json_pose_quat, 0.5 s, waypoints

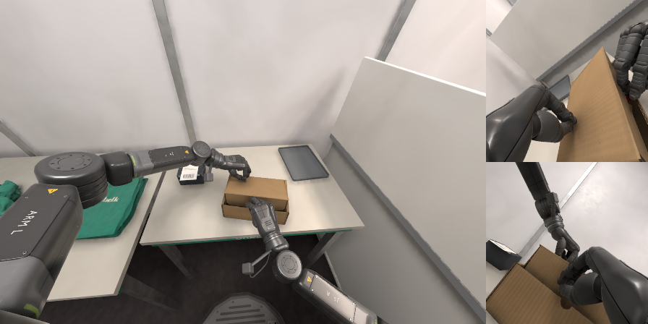R 408 -59 118, 81 24 -53, 51 15 85, 0, tips 15 41 124, 24 50 125, 6 49 124, -10 41 60, -21 40 55. L 530 -46 132, 5 -31 -95, -13 94 -31, 0, tips 13 -44 123, 23 -47 125, 6 -51 126, -10 -42 59, -22 -40 53. Base. Camera 78 -6 644, 73 -6 -68, -8 -100 0
{"right": {"position": [0.408, -0.059, 0.118], "rotation": [0.290, 0.526, 0.700, 0.386], "gripper": 0.000, "thumb": [0.015, 0.041, 0.124], "index": [0.024, 0.050, 0.125], "middle": [0.006, 0.049, 0.124], "ring": [-0.010, 0.041, 0.060], "little": [-0.021, 0.040, 0.055]}, "left": {"position": [0.530, -0.046, 0.132], "rotation": [0.014, -0.067, 0.985, -0.158], "gripper": 0.000, "thumb": [0.013, -0.044, 0.123], "index": [0.023, -0.047, 0.125], "middle": [0.006, -0.051, 0.126], "ring": [-0.010, -0.042, 0.059], "little": [-0.022, -0.040, 0.053]}, "base": [0.000, 0.000, 0.000]}

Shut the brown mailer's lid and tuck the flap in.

{"right": {"position": [0.400, -0.061, 0.117], "rotation": [0.290, 0.527, 0.700, 0.385], "thumb": [0.015, 0.045, 0.123], "index": [0.023, 0.048, 0.125], "middle": [0.006, 0.050, 0.125], "little": [-0.021, 0.040, 0.054]}, "left": {"position": [0.523, -0.044, 0.125], "rotation": [0.007, -0.066, 0.985, -0.157], "thumb": [0.016, -0.053, 0.120], "index": [0.022, -0.045, 0.124], "middle": [0.005, -0.045, 0.123], "ring": [-0.011, -0.042, 0.057], "little": [-0.022, -0.041, 0.053]}, "base": [-0.001, 0.000, 0.000]}
